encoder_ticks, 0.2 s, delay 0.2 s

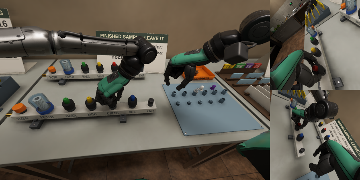R joints 69 104 -42 138 107 -61 4, 367 -259 172, 0 0 -100, 82 57 0, 13, tips 15 27 124, 15 66 126, 7 43 74, -10 40 66, -22 39 59. L joints 116 -5 -105 81 104 -114 170, 425 -43 94, 1 0 -100, -1 -100 0, 28, tips 16 -24 124, 23 -68 125, 6 -67 124, -10 -43 56, -22 -41 51. Torso joints 220. Base. Head -19 36. Camera 148 -29 408, 67 -26 -69, -32 -95 5
2835,3234,1571,3618,3267,1360,2088,13,15,27,124,15,66,126,7,43,74,-10,40,66,-22,39,59,3369,1993,859,2966,3226,749,3984,28,16,-24,124,23,-68,125,6,-67,124,-10,-43,56,-22,-41,51,220,0,0,2048,1833,2452

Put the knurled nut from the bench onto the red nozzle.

2837,3235,1572,3617,3270,1358,2087,13,15,27,124,15,66,126,7,44,74,-10,40,66,-22,40,59,3430,2042,837,3129,3112,858,3758,14,20,-62,108,21,-47,118,5,-52,119,-10,-43,56,-21,-41,51,219,0,0,2048,1833,2452
